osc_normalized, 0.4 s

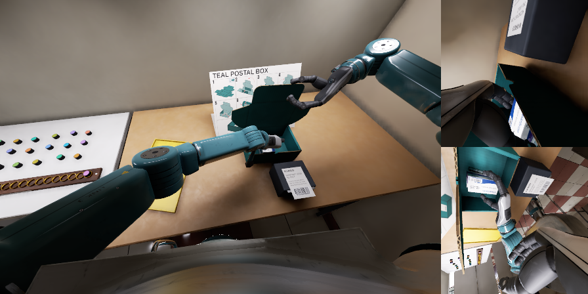R 500 -269 1157, 29 96 0, -73 22 -65, 34, tips 15 22 125, 21 71 126, 4 71 125. L 497 -249 891, 57 -7 -82, 5 100 -4, 75, tips 16 -3 125, 21 -91 125, 5 -97 125. Base. Head -6 54. Camera 121 -8 1416, 59 -6 -81, -10 -99 0

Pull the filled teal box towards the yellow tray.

[0.000, 0.000, 0.000, 0.000, 0.000, 0.000, 0.29, 0.000, 0.000, 0.000, 0.000, 0.000, 0.000, 0.000, 0.000, 0.000, 0.000, -0.003, 0.014, 0.000, 0.000, 0.000, -0.49, 0.000, 0.000, 0.000, 0.000, 0.000, 0.000, 0.003, 0.015, 0.000, 0.000, 0.000, 0.000, 0.000, 0.000]
